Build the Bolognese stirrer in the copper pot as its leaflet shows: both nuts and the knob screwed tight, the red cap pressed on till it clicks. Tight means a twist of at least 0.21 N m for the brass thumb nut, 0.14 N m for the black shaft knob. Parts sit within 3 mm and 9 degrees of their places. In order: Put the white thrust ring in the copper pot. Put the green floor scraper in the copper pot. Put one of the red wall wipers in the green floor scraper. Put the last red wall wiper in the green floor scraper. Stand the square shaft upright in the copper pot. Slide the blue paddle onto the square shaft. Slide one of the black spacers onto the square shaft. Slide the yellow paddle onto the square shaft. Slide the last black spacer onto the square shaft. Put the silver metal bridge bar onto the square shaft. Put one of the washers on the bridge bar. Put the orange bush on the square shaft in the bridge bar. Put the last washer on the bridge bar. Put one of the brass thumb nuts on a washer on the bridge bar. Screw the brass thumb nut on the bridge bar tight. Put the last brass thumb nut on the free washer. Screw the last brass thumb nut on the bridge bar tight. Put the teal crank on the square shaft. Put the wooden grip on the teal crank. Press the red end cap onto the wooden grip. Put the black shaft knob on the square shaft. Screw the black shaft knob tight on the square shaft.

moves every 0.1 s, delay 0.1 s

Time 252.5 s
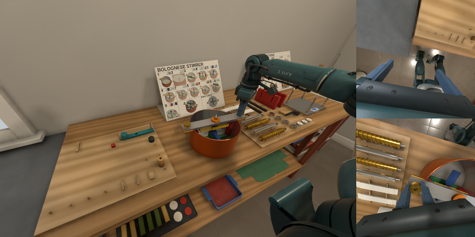C536 R569590378499600501436500424026e603535310 L415547262500600499592500540110e370519209 E476536

hold
hold
R501500500500500500514
R501500500500500500510
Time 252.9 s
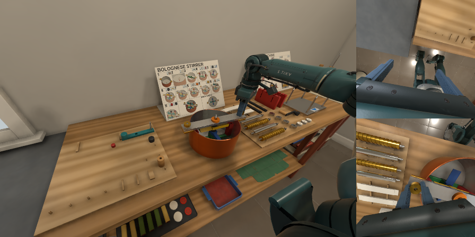C536 R570590378500600500435500424026e602535310 L415547262500600499592500540110e370519209 E476536

hold
hold
R500500500500496500500
R500500500500476500500
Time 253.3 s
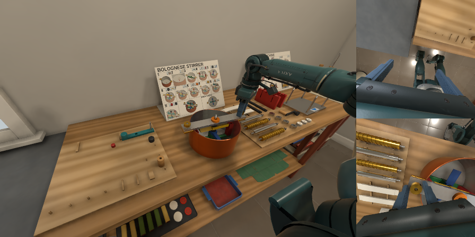C536 R570590378500600500435500424036e602535310 L415547262500600499592500540110e370519209 E476536

R500500500500454500500
R500500500500443500500
R500501501500441500500
R500500501500441501500e499498501
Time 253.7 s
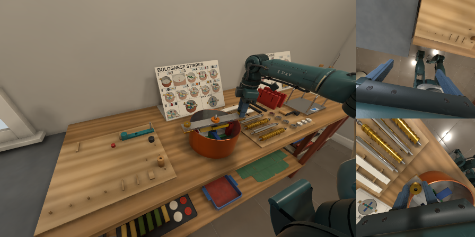C536 R570590378500600500495500400036e602536310 L415547262500600499592500540110e370519209 E476536

R500500501500442501500
R500500500500442500500
R500500500500441500500
R500500501500441501500
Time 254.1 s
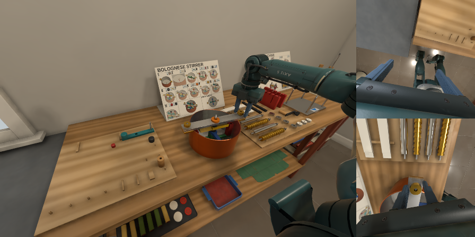C536 R570590378500600500571500430036e602536310 L415548262500600499592500540110e370519209 E476536

R500500500500441501500e500499500
R499500500500441500500
R499499500500441500500
R500500500500441501500
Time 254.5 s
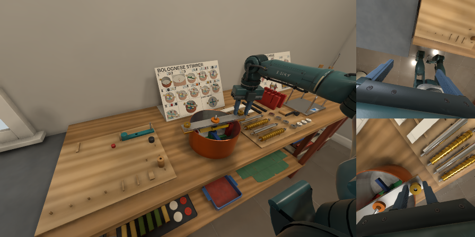C536 R569591378500600500600500508036e602536310 L415548262500600499592500540110e370520209 E476536

R500500500500441501500
R500501500500441501500e500497499
R499500500500441501500
R499499500500441501500
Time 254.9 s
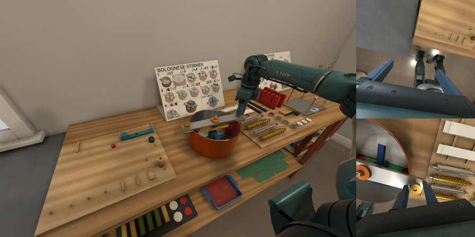C536 R569591378500600499559501581036e602536310 L415548262500600499592500540110e370519209 E476536

R500500499500441500500
R501501499500441500500
R500500500500441501500
R500500500500441501500
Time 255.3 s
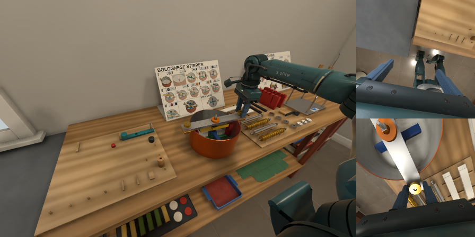C536 R569590378500600500488500599036e602537310 L415548262500600499592500540110e370519209 E476536

R500500499500445500481
R500500499500465500500
R500500500500487500500e500495499
R500500501500498500500
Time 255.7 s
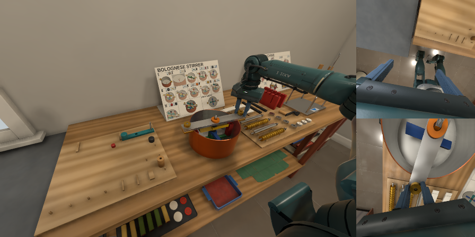C536 R569590378500600500424500565026e602538310 L415548262500600499592500540110e370519209 E476536

R500500501500504500500
R500500501500524500500
R500500501500546500500
R500500501500557499500
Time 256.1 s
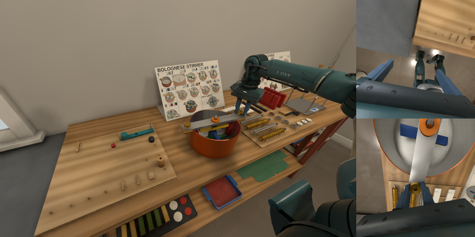C536 R569590378500600500440500580026e602536310 L415548262500600499592500540110e370519209 E476536

R500500501500560499500
R500500501500560499500
R500500501500560499500
R501500501500560499500e499498501
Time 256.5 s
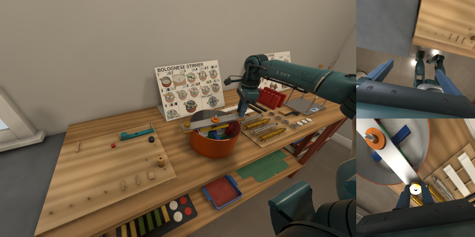C536 R569590378500600500521500598026e602537310 L415548262500600499592500540110e370519209 E476536

R501500501500560499500
R501500501500560499500
R501500501500560499500
R501500501500560499500e499498501
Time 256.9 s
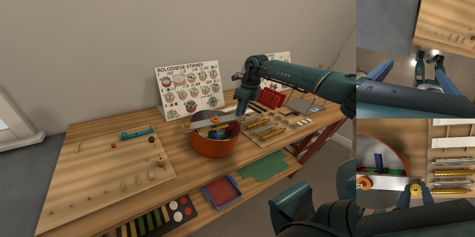C536 R569591378499600500588501548026e602537310 L415548262500600499592500540110e370520209 E476536

R501500501500560499500
R501500501500560499500
R501500501500560499500
R501500501500560499500e499498501
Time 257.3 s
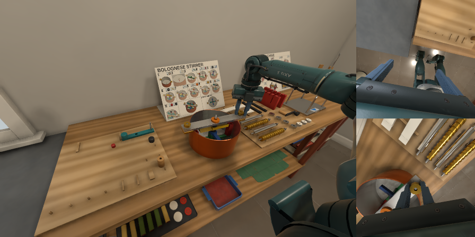C536 R569591378499600500594501465026e602537310 L415548262500600499592500540110e370520209 E476536

R501500501499559499500
R501500501499559499500
R501500500499560499500
R501500500500560498500
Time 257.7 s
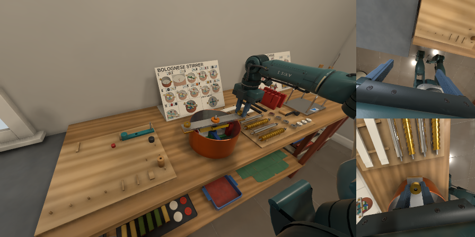C536 R570591378499600500536501407026e603536310 L415548262500600499592500540110e370519209 E476536

R501500500499560498500e498495501
R501500500499560499500
R501500500500556499500
R501500500500536499500
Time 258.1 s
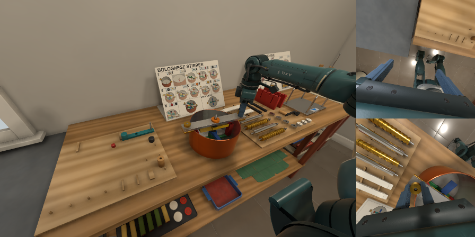C536 R570591378500600500452500412026e603535310 L415548262500600499592500540110e370519209 E476536

hold
hold
hold
R501500500500500500515
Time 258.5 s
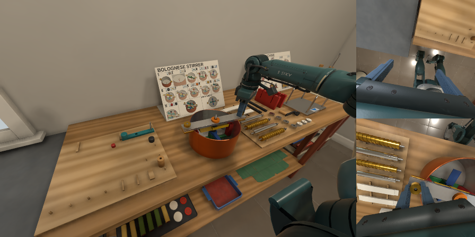C536 R570591378500600500435500424026e603536310 L415548262500600499592500540110e370519209 E476536

R501500500500500500510
R500500500
hold
R500500500500487500500
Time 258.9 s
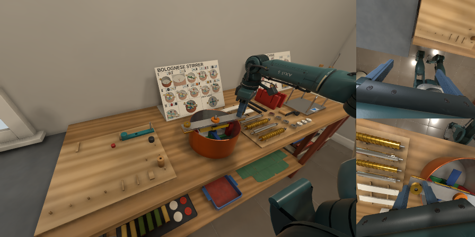C536 R570591378500600500434500424036e603536310 L415548262500600499592500540110e370519209 E476536

R500500500500464500500
R500500500500448500500
R500500500500442500500
R500500501500441500500e499499501
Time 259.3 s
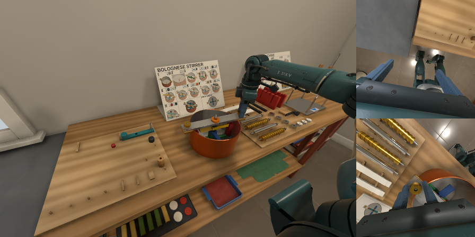C536 R570591378500600500483500401036e603536310 L415548262500600499592500540110e370519209 E476536

R500500501500441500500
R500500501500441501500
R500500500500441501500
R500500500500441500500
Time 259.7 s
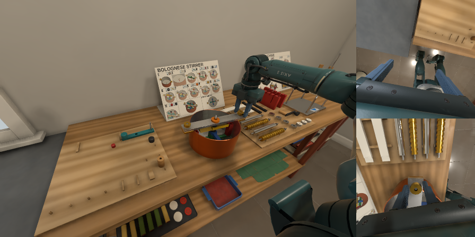C536 R570591378499600500563500423036e602536310 L415548262500600499592500540110e370520209 E476536

R500500500500441500500e499498501
R500500500500441500500
R499500500500441501500
R499500500500441501500
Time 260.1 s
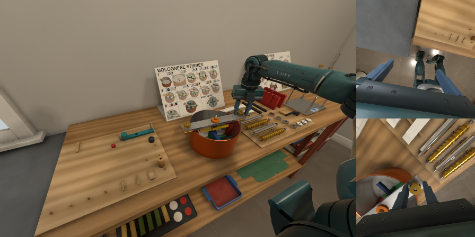C536 R570591378500600500600500498036e602536310 L415548262500600499592500540110e370520209 E476536

R500500500500442501500
R500500500500441500500e499499501
R500500500500441500500
R499499500500441501500
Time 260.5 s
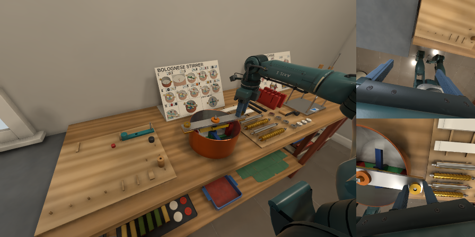C536 R569591378500600500568500574036e602537310 L415548262500600499592500540110e370519209 E476536

R500500499499441501500
R500501499500441500500e500498500
R500500500500441500500
R500499500500441501500
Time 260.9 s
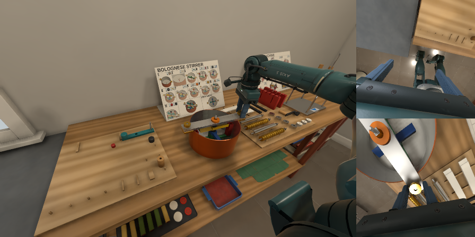C536 R569591378500600500489500599036e602537310 L415548262500600499592500540110e370519209 E476536

R500500500500441501500
R500501499500454500481
R500500499500476500500
R500500500
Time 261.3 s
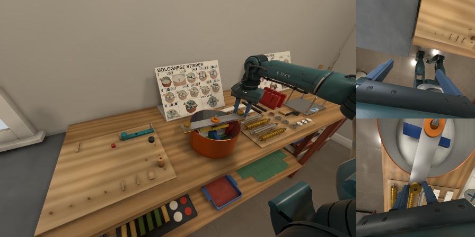C536 R569591378500600500426500567032e602537310 L415548262500600499592500540110e370519209 E476536

hold
hold
hold
R500500500500513500500
R500500501500536500500
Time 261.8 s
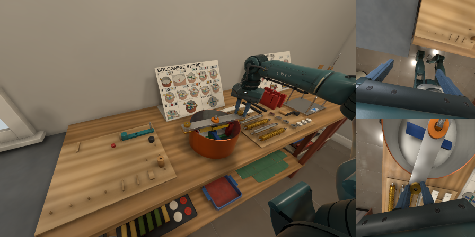C536 R569591378500600500425500566026e602537310 L415548262500600499592500540110e370520209 E476536

R500500501500553499500e499497500
R500500501500558499500
R500500501500559499500
R501500501500559499500
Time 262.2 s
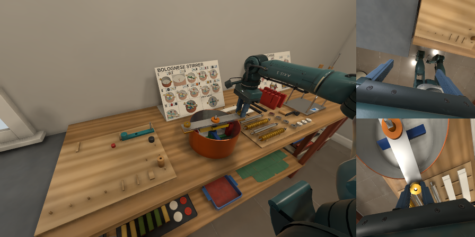C536 R569591378500600500490500599026e602537310 L415548262500600499592500540110e370520209 E476536

R501500501500559499500
R501500501500559499500e499498501
R501500501500559499500
R501500501500559499500
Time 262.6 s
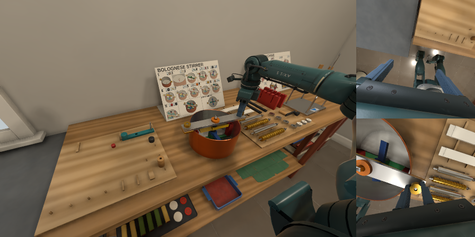C536 R569591378500600500569500573026e602537310 L415548262500600499592500540110e370520209 E476536

R501500501500559499500
R501500501500559499500e499496500
R501500501500560499500
R501500501500559499500
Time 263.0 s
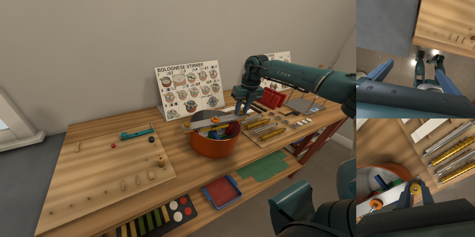C536 R569591378499600500600501496026e602536310 L415548262500600499592500540110e370519209 E476536

R501500500500559499500
R501500500499559499500
R501500500499559499500
R501500500499559499500
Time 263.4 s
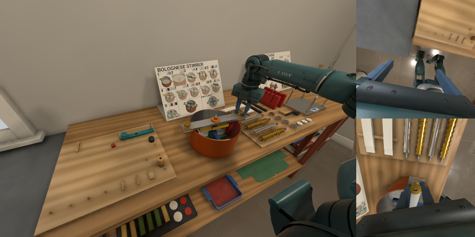C536 R570591378499600500562501422026e603536310 L415547262500600499592500540110e370519209 E476536

R501500500499559499500e499495500
R501500500499559498500
R501500500499559498500
R501500500499559499500
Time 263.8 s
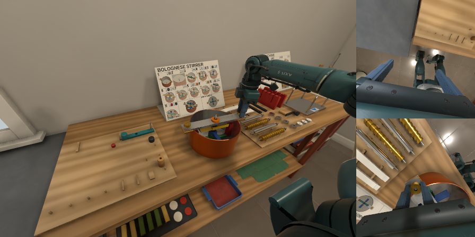C536 R570591378500600500482500402026e603535310 L415548262500600499592500540110e370519209 E476536

R501500500500547499500
R501500500500524499500
hold
hold
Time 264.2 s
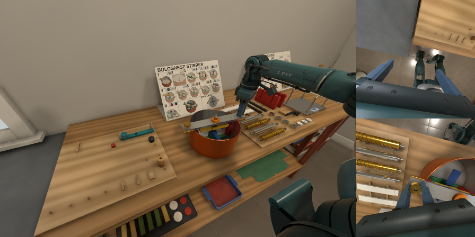C536 R570591378500600500434500425026e603536310 L415548262500600499592500540110e370519209 E476536

R501500500500500500515
R501500500500500500510
hold
hold
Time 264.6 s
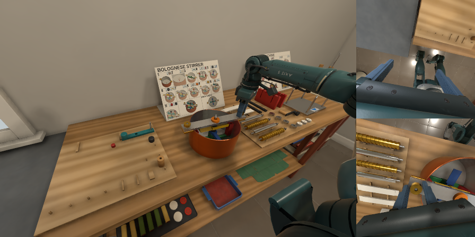C536 R570591378500600500434500425036e603536309 L415548262500600499592500540110e370519209 E476536

R500500500500495499500
R500500500500476500500
R500500500500455500500
R500500500500443500500
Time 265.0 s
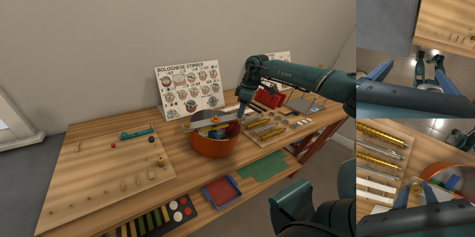C536 R570591378500600500453500412036e603536310 L415548262500600499592500540110e370519209 E476536

R500500500500441500500e499497501
R500500500499441501500
R500500501500441501500
R500500501500441501500
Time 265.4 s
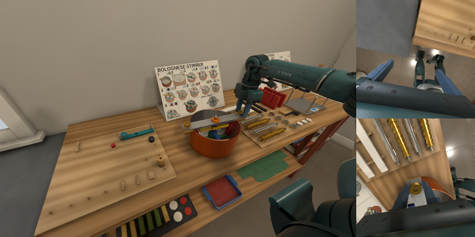C536 R570591378500600500525500403036e602535310 L415548262500600499592500540110e370519209 E476536

R500500501500441500500
R499500500500441500500
R499500500500441501500
R500500500500441501500e500498500
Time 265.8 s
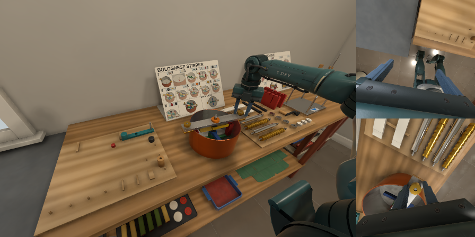C536 R570591378500600500594500466036e602536310 L415548262500600499592500540110e370519209 E476536

R500500500500441501500
R499500500500441500500
R500501500500441500500
R500500500500441501500
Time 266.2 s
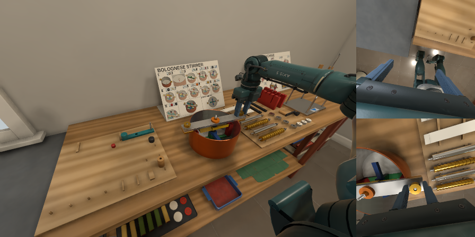C536 R570591378500600500587500548036e602537310 L415548262500600499592500540110e370520209 E476536

R500500499500441501500
R499500500500441501500e499498501
R500500500500441500500
R500499500500441500500
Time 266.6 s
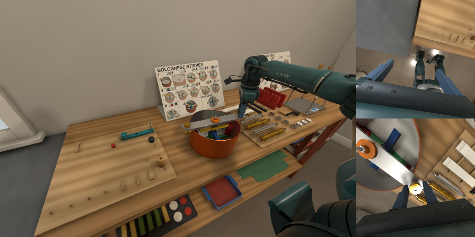C536 R569591378500600500520500598036e602537310 L415548262500600499592500540110e370519209 E476536

R500500499500441501500
R500500499499442501500
R500500500500446500481
R500500500500465500500e499497501
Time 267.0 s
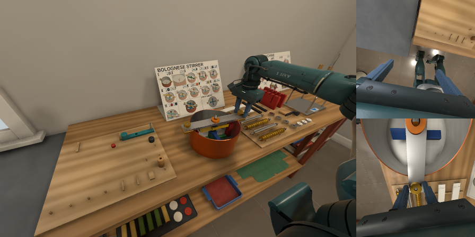C536 R569591378500600500440500580036e602537310 L415548262500600499592500540110e370520209 E476536

R500500500500486500500
hold
R500500500500504500500
R500500500500524500500
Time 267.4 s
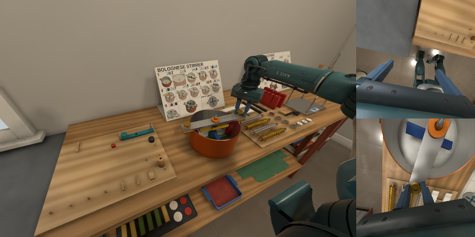C536 R569591378500600500425500566026e602537310 L415548262500600499592500540110e370519209 E476536

R500500500500545500500
R500500500500557500500
R500500500500559499500
R500500501500559499500
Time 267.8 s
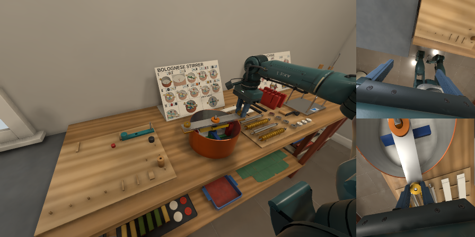C536 R569591378500600500480500598026e602537310 L415548262500600499592500540110e370519209 E476536

R500500501500559499500e499496500
R501500501500559499500
R501500501500559499500
R501500501500559499500
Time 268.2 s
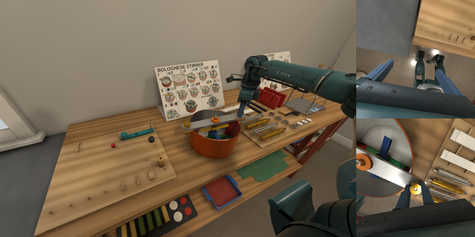C536 R569591378499600500560501580026e602536310 L415548262500600499592500540110e370519209 E476536

R501500501500559499500
R501500501500559499500
R501500501500559499500e499497501
R501500501500559499500
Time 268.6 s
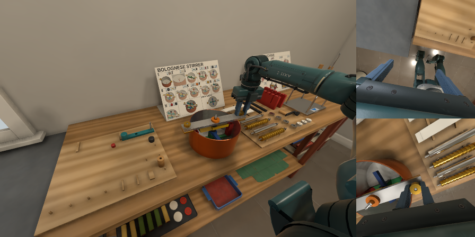C536 R569591378499600500600501507026e602537310 L415548262500600499592500540110e370519209 E476536

R502500501500559499500
R502500500499559499500
R502500500499559499500
R502500500499559498500
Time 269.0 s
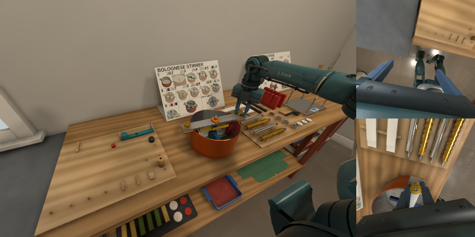C536 R570591378499600500571501429026e603537310 L415548262500600499592500540110e370519209 E476536

R502500500499559498500e499497500
R502500500499559498500
R501500500499559499500
R501500499499559499500
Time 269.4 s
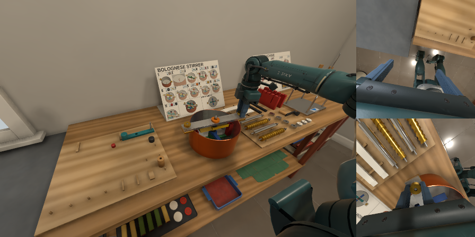C536 R570591378499600500493500400026e603536310 L415548262500600499592500540110e370519209 E476536

R501500499500556499500
R501500499499536499500e499496500
hold
hold
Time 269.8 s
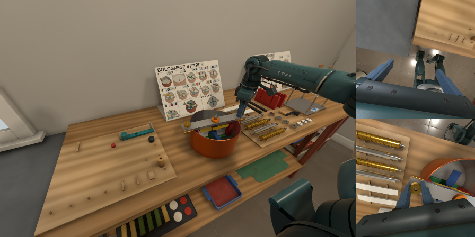C536 R570591378500600500435500424026e603536309 L415548262500600499592500540110e370519209 E476536

hold
R501500500500500499515
R501500500500500499510
hold
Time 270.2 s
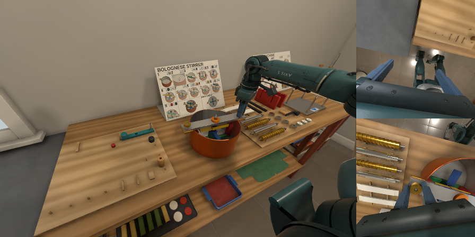C536 R570591378500600501434501425035e603535310 L415547262500600499592500540110e370519209 E476536

hold
R500499500499488500500
R500499500499467501500
R500500500500452501500
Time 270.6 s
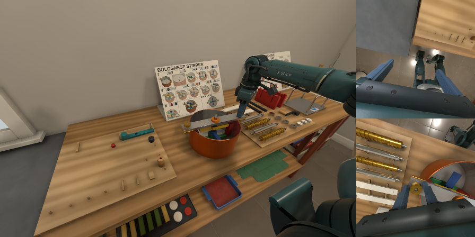C536 R570591378500600500444500417036e602535310 L415548262500600499592500540110e370519209 E476536

R501500500500447500500
R500500500500446500500
R500500500500446501500
R500500501500446501500e499498501
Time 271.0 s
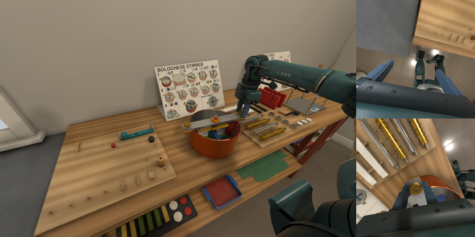C536 R570591378500600500518500402036e602536310 L415548262500600499592500540110e370519209 E476536

R500500501500446500500
R499500501500446500500
R500500500500446501500
R500500500500446501500
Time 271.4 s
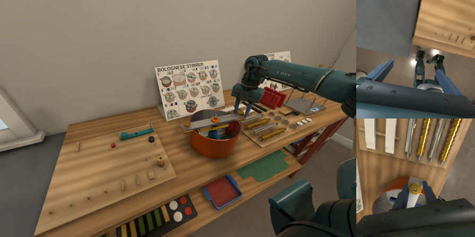C536 R570591378500600500582500443036e602536310 L415548262500600499592500540110e370519209 E476536

R500500500500446501500
R500500500500458500481
R500500500500479500500
hold
